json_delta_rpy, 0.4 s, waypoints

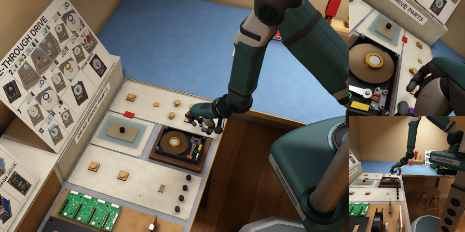R 401 277 52, -2 4 -100, 84 55 0, 12, tips 18 28 106, 18 66 107, 7 44 74. Base. Camera -340 606 1145, 59 -19 -79, -31 -95 0

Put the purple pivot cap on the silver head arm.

{"arm": {"position": {"x": 42.5, "y": -36.0, "z": -32.0}, "rotation": {"roll": 8.1, "pitch": 5.4, "yaw": -19.8}, "thumb": {"thumb_x": 0.1, "thumb_y": 0.2, "thumb_z": 0.0}, "index": {"index_x": -0.2, "index_y": 0.1, "index_z": -0.2}, "middle": {"middle_x": 0.0, "middle_y": 0.0, "middle_z": 0.2}}}
